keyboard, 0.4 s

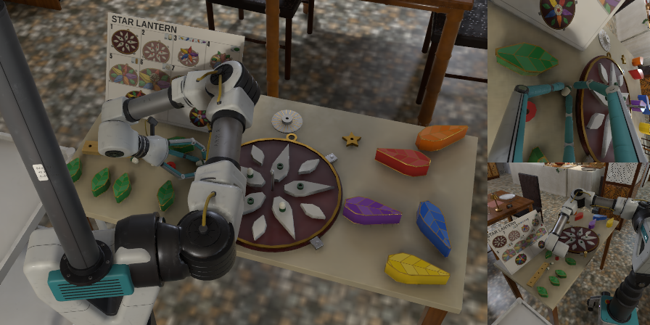R -176 1287 1044, 65 69 31, 68 -36 -64, 23, tips 0 -18 199, 16 9 199, -15 10 199. Base. Camera 1304, -3 78 63, 100 4 0

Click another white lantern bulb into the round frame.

> x10 thumb 0 4 0 index -6 -3 0 middle 3 -1 0
